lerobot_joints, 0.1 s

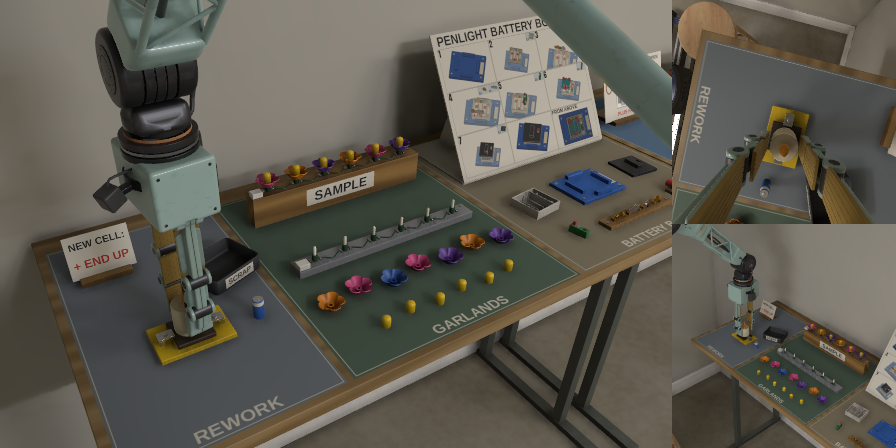R joints -3 59 74 0 47 86, 980 44 58, 0 0 -100, 99 11 0, 53. Torso joints 228. Camera 330 206 613, 71 -44 -55, -52 -85 1
{"j1.pos": -2.7, "j2.pos": 59.3, "j3.pos": 74.4, "j4.pos": -0.1, "j5.pos": 46.5, "j6.pos": 86.4, "grip.pos": 30, "t1.pos": 227.9}

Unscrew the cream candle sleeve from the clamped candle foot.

{"j1.pos": -2.7, "j2.pos": 59.3, "j3.pos": 74.5, "j4.pos": -0.1, "j5.pos": 46.5, "j6.pos": 85.9, "grip.pos": 17, "t1.pos": 227.9}
